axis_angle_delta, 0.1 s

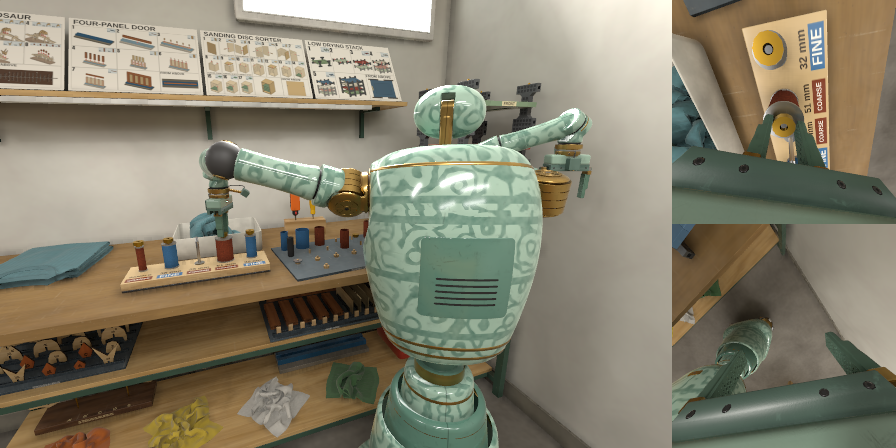R 319 -419 267, 0 0 -100, 0 -100 0, 110. L 298 677 136, 1 1 -100, -100 -3 -1, 31. Base. Camera -737 209 445, 96 7 -26, 7 -100 -1

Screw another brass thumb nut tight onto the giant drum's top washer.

right position: 0.0 0.0 0.0
left position: 0.0 0.0 -0.1; rotation: 0.01 0.05 -1.00 10.3; gripper: 2.0
base: 0.0 0.0 0.0
